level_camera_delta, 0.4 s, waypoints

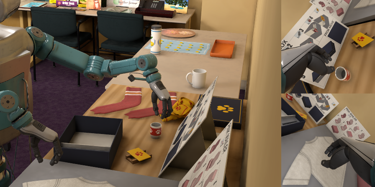R -274 703 1165, 0 100 0, 100 0 -8, 24, tips 15 28 124, 21 66 125, 4 66 125. L 100 749 1615, 0 100 0, -68 0 73, 22, tips 15 -29 124, 21 -65 126, 4 -65 126. Base. Camera 865, 1 38 93, 100 -2 0

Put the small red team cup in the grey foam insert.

R500500500500500500501t500499500i500500500m500500500 L500560501500500500501t500500500i500500500m500500500 B500500500
